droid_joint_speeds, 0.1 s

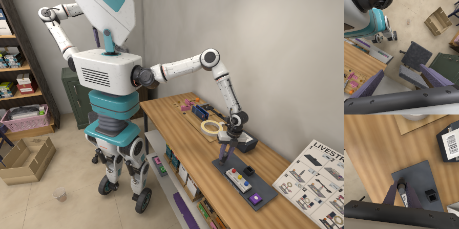R joints -34 121 -85 85 -136 -44 37, 25 -704 78, 0 1 -100, 36 -93 -1, 29. L joints -11 135 45 100 -40 104 -141, 339 284 471, 0 0 -100, 0 100 0, 128. Torso joints 398. Base. Camera -618 -614 720, 78 28 -56, 37 -93 6

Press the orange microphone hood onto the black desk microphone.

[-0.02, -0.04, 0.03, -0.04, -0.01, 0.01, 0.02, 0.85, 0.00, 0.02, 0.01, -0.01, 0.01, 0.00, 0.01, 0.00, -0.001, 0.000, 0.000, 0.00]
